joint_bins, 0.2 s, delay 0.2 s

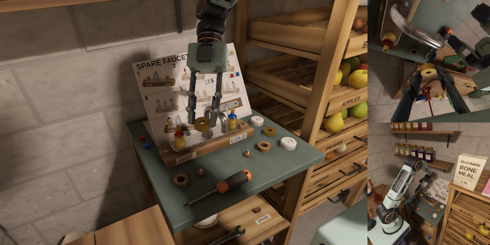R joints 8 38 15 94 17 75 42, 432 136 192, -45 39 -80, -69 -73 3, 42. Torso joints 402. Base. Camera 24 357 474, 78 -32 -54, -43 -90 -8

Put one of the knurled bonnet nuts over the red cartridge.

120 154 129 83 123 152 128 63 128 128 128 128
